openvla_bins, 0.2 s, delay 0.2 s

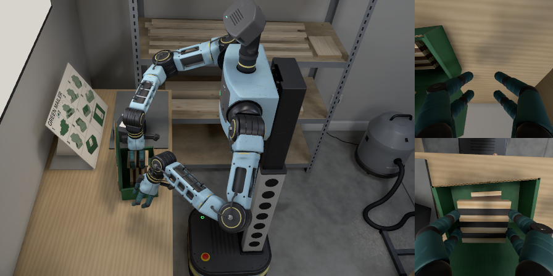R -284 80 1604, -6 70 71, 11 71 -70, 78, tips 18 -47 131, 19 48 131, -19 47 131, -19 -47 131. L -252 225 1455, -47 64 60, 7 71 -70, 35, tips 19 25 131, 19 -26 131, -19 -25 131, -19 26 131. Base. Camera 1324, 6 -71 -70

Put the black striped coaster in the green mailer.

128 128 128 128 128 128 144 128 128 128 128 128 128 128 128 128 128 128 128 128 128 128 128 128 128 80 128 128 128 128 128 128 128 128 128 128 128 128 128 128 128
